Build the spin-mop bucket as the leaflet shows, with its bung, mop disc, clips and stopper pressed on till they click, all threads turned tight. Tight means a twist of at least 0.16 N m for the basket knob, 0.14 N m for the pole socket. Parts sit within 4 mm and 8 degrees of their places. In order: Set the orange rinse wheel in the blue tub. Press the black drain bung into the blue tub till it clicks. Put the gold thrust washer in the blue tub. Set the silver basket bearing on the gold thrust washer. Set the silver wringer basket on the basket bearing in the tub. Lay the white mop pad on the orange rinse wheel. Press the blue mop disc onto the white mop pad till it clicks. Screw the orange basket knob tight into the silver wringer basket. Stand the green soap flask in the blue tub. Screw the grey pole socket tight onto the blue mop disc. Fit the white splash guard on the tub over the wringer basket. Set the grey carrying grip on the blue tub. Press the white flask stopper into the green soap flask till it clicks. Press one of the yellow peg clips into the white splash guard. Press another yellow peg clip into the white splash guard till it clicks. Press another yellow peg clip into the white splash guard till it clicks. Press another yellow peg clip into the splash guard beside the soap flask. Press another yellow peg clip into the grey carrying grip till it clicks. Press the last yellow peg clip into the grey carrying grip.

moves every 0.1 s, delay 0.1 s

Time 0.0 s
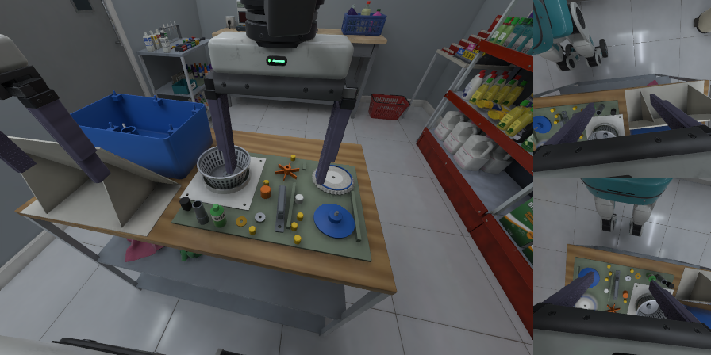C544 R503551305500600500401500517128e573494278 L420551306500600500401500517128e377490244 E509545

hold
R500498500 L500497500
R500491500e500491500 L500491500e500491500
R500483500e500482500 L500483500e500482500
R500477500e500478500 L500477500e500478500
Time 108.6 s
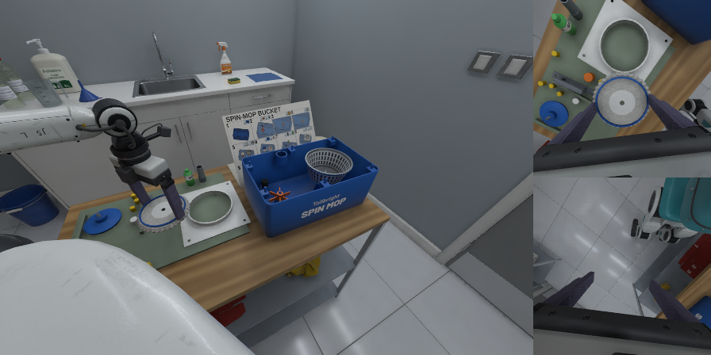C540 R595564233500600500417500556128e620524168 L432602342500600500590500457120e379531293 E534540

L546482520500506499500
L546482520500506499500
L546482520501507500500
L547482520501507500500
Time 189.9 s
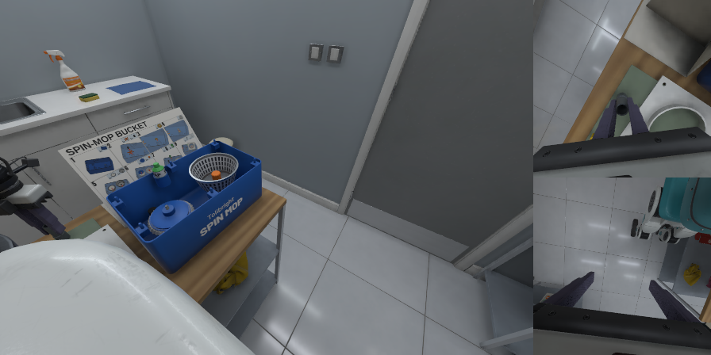C540 R595563233500600500417500556128e620523168 L336628338500600500600500507024e372536278 E534540

L500488500
L500476500e498496493
L500466499
L500457499
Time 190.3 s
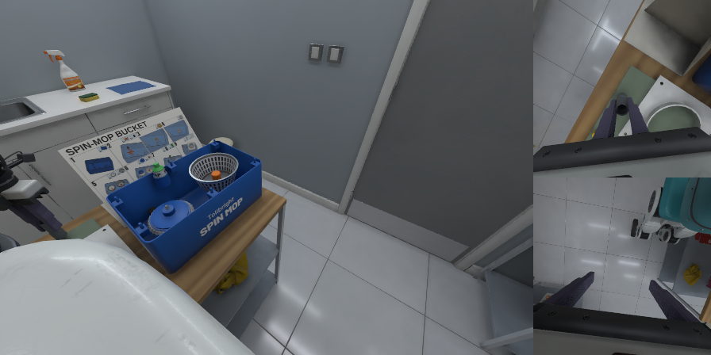C540 R595563233500600500417500556128e620523168 L336621338500600500600500507024e372533274 E534540

L500450500
L500447500
L500447500
L500447500e502487502
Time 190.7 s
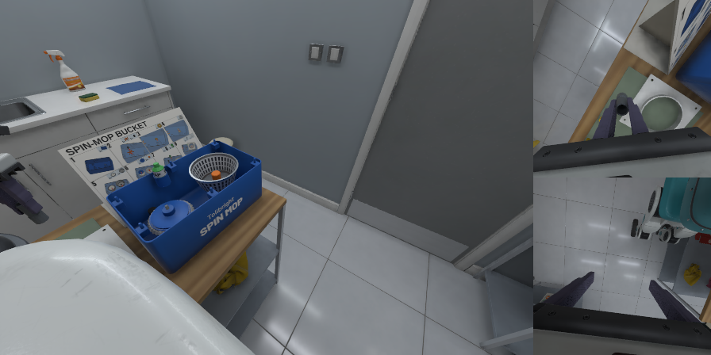C540 R595563233500600500417500556128e620523168 L335598338500600500600500507024e372525272 E534540

L500448500e503488504
L500448500e505485507
L501449500e506483510
L501455500e507484511
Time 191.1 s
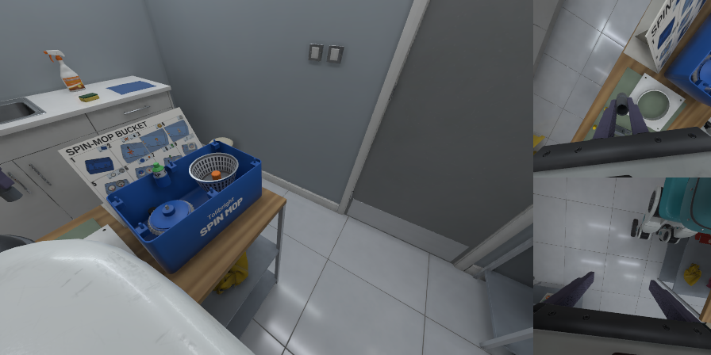C540 R595563233500600500417500556128e620523168 L335572338500600500600500507024e374519275 E534540

L500463501
L500474501
L500485500
L500493500
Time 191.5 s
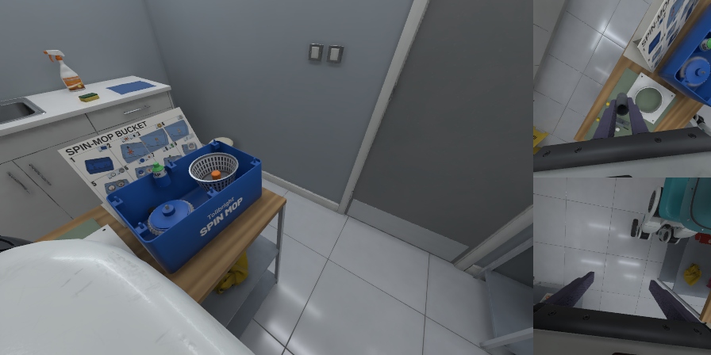C540 R595563233500600500417500556128e620523168 L335559338500600500600500507024e377513279 E534540

hold
hold
hold
B503500498
B513500492
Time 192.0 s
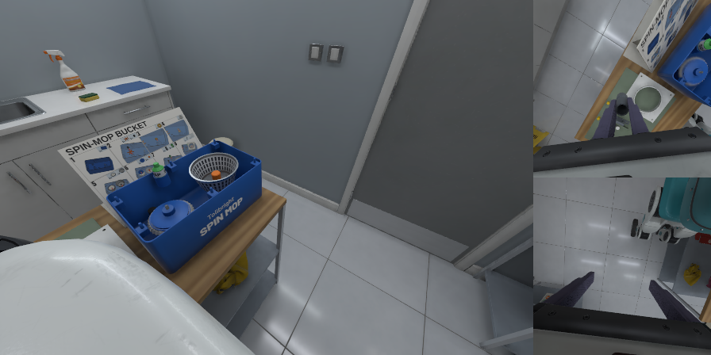C540 R595563233500600500417500556128e620523168 L336559338500600500600500507024e377513280 E534540

B527500483
B541499475
B551498469
L502500502 B556498465
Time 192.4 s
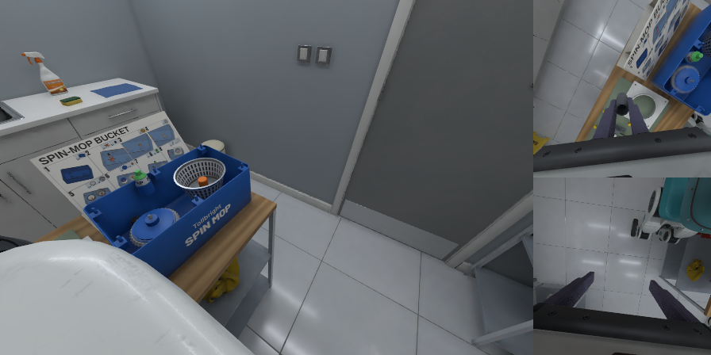C540 R595563233500600500417500556128e622523169 L336559338501600500600499507024e380513283 E534540

B558498463
R500500499 B557498463
B553498467
B544499472
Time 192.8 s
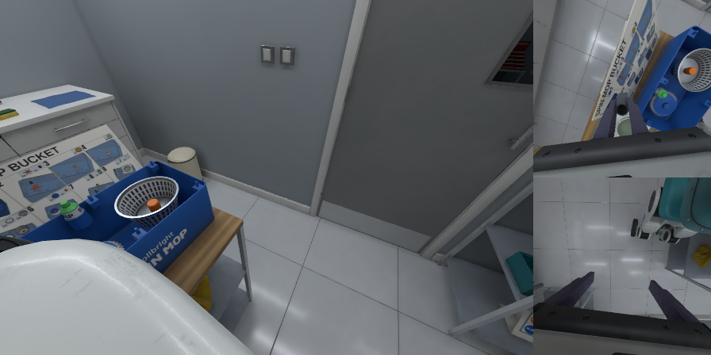C540 R595563233500600500417500556128e621523169 L336559338500600500600500507024e379513283 E534540

B532500479
B519500488
R498499499 L497500497
B500500506
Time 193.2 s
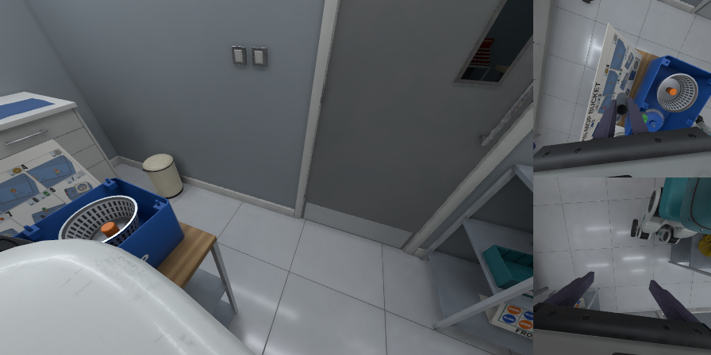C540 R595563233500600500417500556128e620523168 L336559338500600500600500507024e377513279 E534540

B498500516
B499500525
L500500500 B500500534
R500500501 B501500543
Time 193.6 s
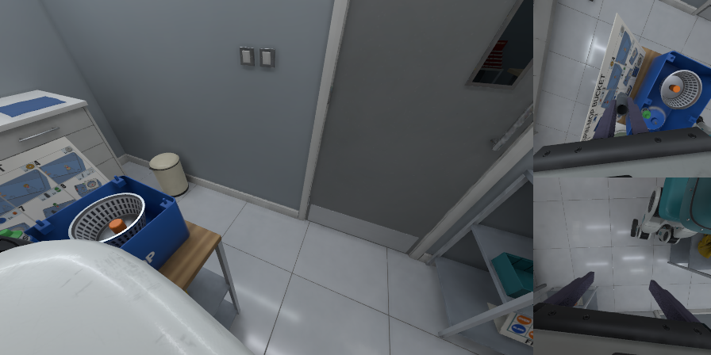C540 R594563233500600500417500556128e621523170 L335559338500600500600500507024e376513277 E534540

L499500499500499500500 B501500550
B501500557
B500500564
R500500500 L500499499 B500500569
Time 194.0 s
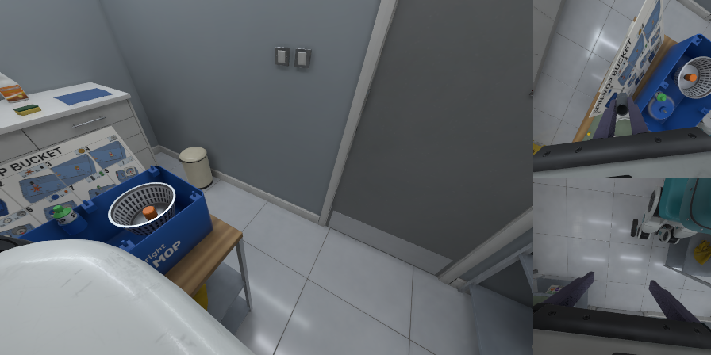C540 R594563233500600500417500556128e621523172 L335559338500600500600500508024e375513276 E534540

B500500573
B500500576
L500500500 B500500578
R500500500 B500500578
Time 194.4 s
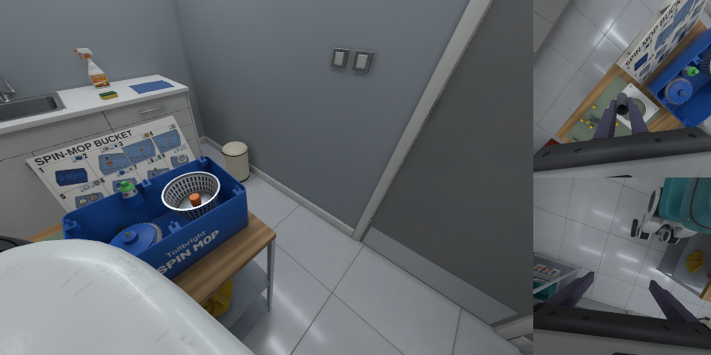C540 R594563233500600500417500556128e622523173 L335559337500600500600500508024e375513275 E534540

B500500578
L500500500 B500500577
B500500574
B500500570
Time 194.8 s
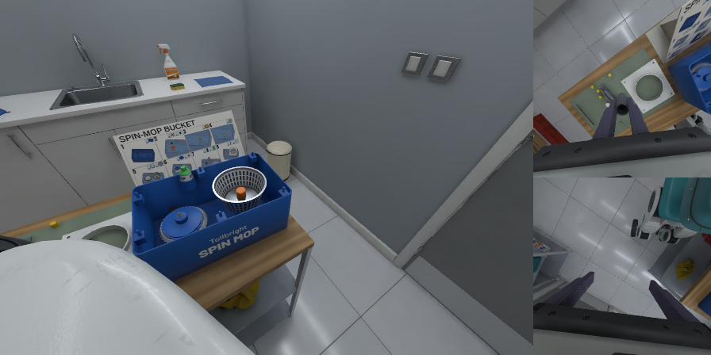C540 R595563233500600500417500556128e622523172 L335559337501600500600499508024e375513276 E534540

B500500565
B500500559
B500500553
B500500545
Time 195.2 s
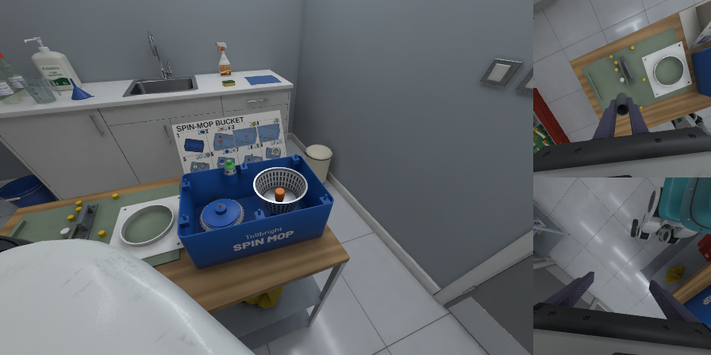C540 R595563233500600500417500556128e621523171 L335559337501600500600499508024e375513277 E534540

L501500501 B500500537
B500500528
B500500519
R500500499 B500500509
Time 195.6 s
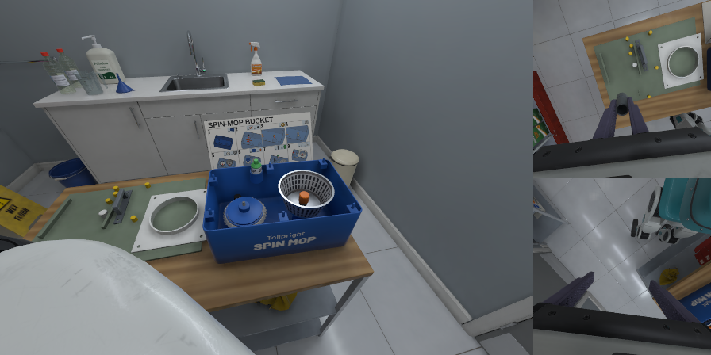C540 R595563233500600500417500556128e621523169 L335559338500600500600500508024e376513278 E534540

L501499501
hold
hold
hold
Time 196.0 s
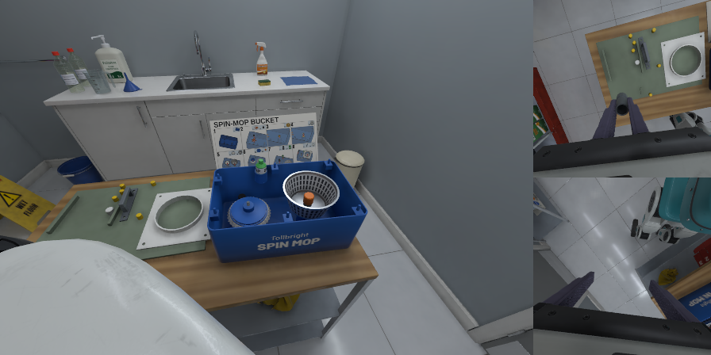C540 R594563233500600500417500556128e620523168 L335559338500600500600500508024e377513279 E534540

L500499500
L502495500
L506491500500498500500e502492497
L516492499500495500500e502486486
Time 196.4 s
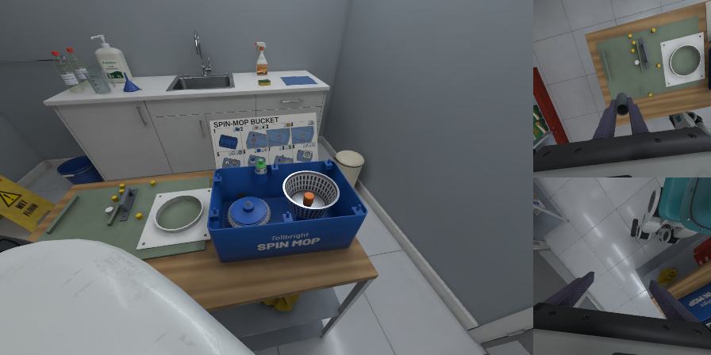C540 R594563233500600500417500556128e620523168 L337557338500600500600500509024e377512279 E534540

L528496497500492500500e501483476
L541502496500488500500e500487471
L549507496500485499500
L553510497500484499500
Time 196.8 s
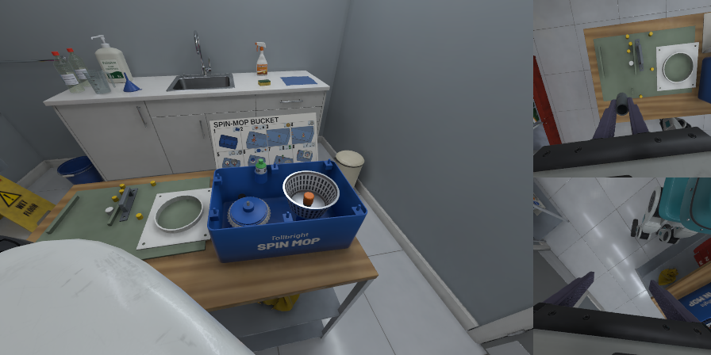C540 R594563233500600500417500556128e620523169 L356558336499600500596501529024e377505267 E534540

L554511498501484499500
L554511499501484499500
L554511499500484498500e499500495
L554511501500484498500e499501501
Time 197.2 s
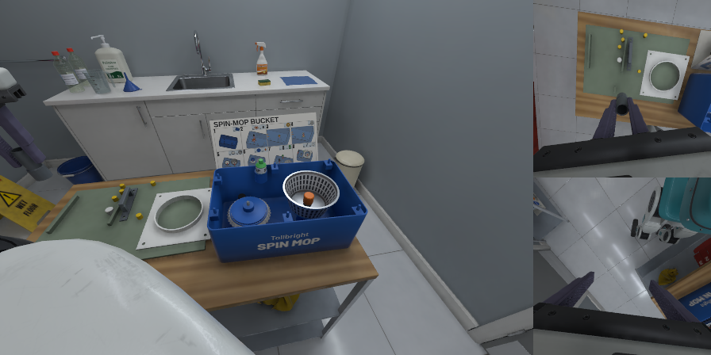C540 R594563233500600500417500556128e620523169 L377562336499600500587500549024e378503261 E534540

L554511503500484499500e502497505
L554510503500484499500e504494509
L554510503500484499500e504494513
L554511504500484499500
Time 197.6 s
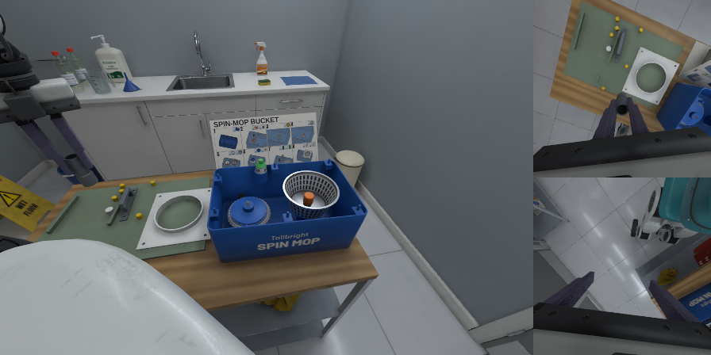C540 R594563233500600500417500556128e620523169 L401567336500600500573500569024e379501265 E534540

L553511505500484499500
L553511506500484499500
L553510507501484499500
L553510508501484499500
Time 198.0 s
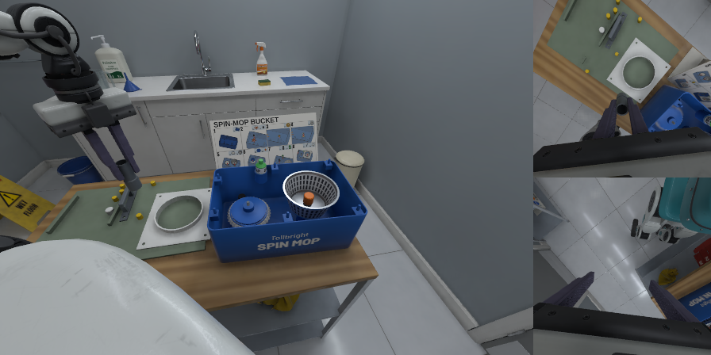C540 R594563233500600500417500556128e620523168 L427572339500600500551500586024e383498276 E534540

L554511509500484499500
L554511510500484499500
L553510511501484499500
L552510512501483499500
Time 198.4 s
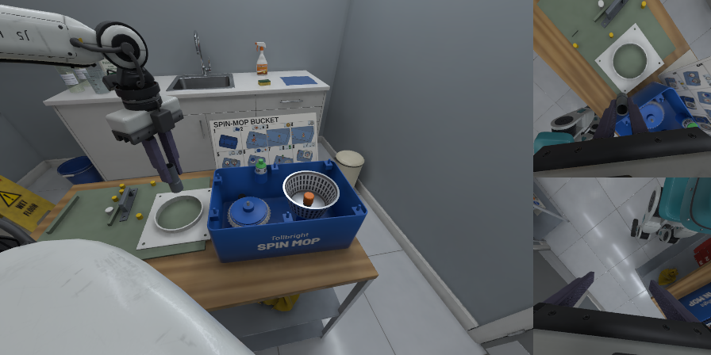C540 R594563233500600500417500556128e620523168 L448577342499600500532501595024e393496294 E534540

L552511513501483499500
L552514514501484498500
L551517514501485498500
L546520513500487498500
